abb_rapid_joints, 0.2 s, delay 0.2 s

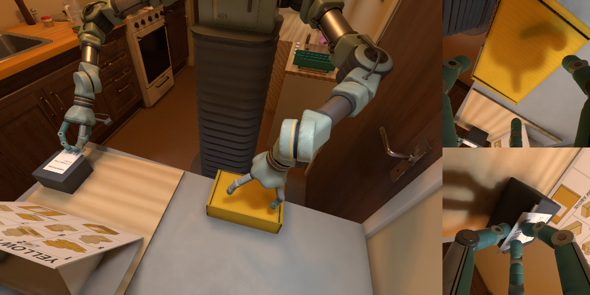R joints 44 64 -75 88 36 -30 64, 580 -440 97, 72 3 -70, 70 3 72, 18, tips 0 -17 147, 15 9 147, -15 9 147. L joints 71 33 -82 66 -116 95 67, 567 206 147, -12 -25 -96, 41 87 -28, 130, tips 0 73 147, 63 -36 147, -63 -37 146. Torso joints 484. Base. Camera 919 205 649, -67 -19 -72, -31 95 3
T_ROB_R: MoveAbsJ [43.8,63.6,-74.6,88.2,35.6,-30.2,63.9], vmax, fine, tool0;
T_ROB_R: g_MoveTo 18.4;
T_ROB_R: Set_thumb [0.0,-17.0,146.8];
T_ROB_R: Set_index [15.0,8.7,146.8];
T_ROB_R: Set_middle [-15.0,8.7,147.0];
T_ROB_L: MoveAbsJ [70.6,33.1,-81.8,66.3,-116.3,94.7,66.8], vmax, fine, tool0;
T_ROB_L: g_MoveTo 130.1;
T_ROB_L: Set_thumb [0.0,73.4,146.8];
T_ROB_L: Set_index [63.0,-36.5,146.6];
T_ROB_L: Set_middle [-63.2,-36.6,146.4];
Set_torso [483.9];
Set_base [0.0,0.0,0.0];

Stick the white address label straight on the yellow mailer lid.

T_ROB_R: MoveAbsJ [43.9,63.5,-74.7,88.1,35.7,-30.2,63.7], vmax, fine, tool0;
T_ROB_R: g_MoveTo 0.0;
T_ROB_R: Set_thumb [0.0,-11.3,146.2];
T_ROB_R: Set_index [7.4,4.4,146.2];
T_ROB_R: Set_middle [-12.3,7.2,146.4];
T_ROB_L: MoveAbsJ [70.6,32.9,-81.8,66.0,-116.3,94.8,66.6], vmax, fine, tool0;
T_ROB_L: g_MoveTo 130.2;
T_ROB_L: Set_thumb [0.0,73.3,146.8];
T_ROB_L: Set_index [62.8,-36.1,146.3];
T_ROB_L: Set_middle [-62.5,-36.4,147.2];
Set_base [0.2,-0.1,0.0];
